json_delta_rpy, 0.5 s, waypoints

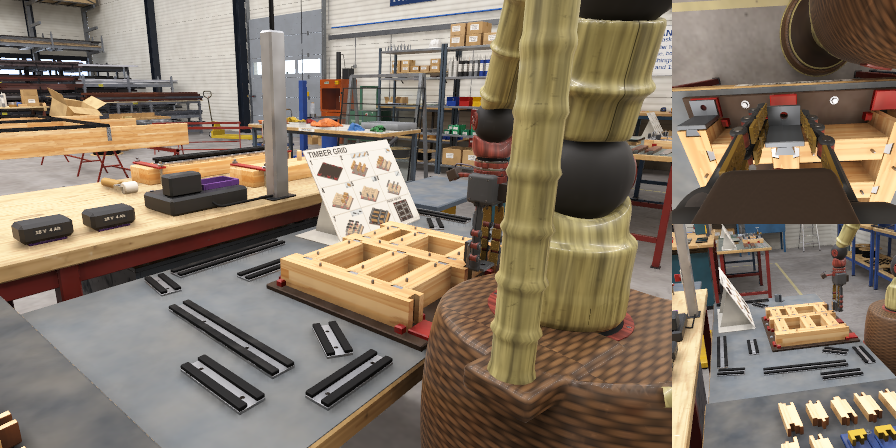R 306 -195 99, 1 0 -100, -22 98 0, 49. Base. Camera -278 592 436, 78 -56 -27, -58 -82 0

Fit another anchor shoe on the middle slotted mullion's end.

{"arm": {"position": {"x": 0.3, "y": 0.5, "z": -11.7}, "rotation": {"roll": -0.1, "pitch": -0.1, "yaw": 0.0}, "grip": 0.28}, "base": {"forward": 0.1, "left": 0.1, "turn_left": 0.0}}
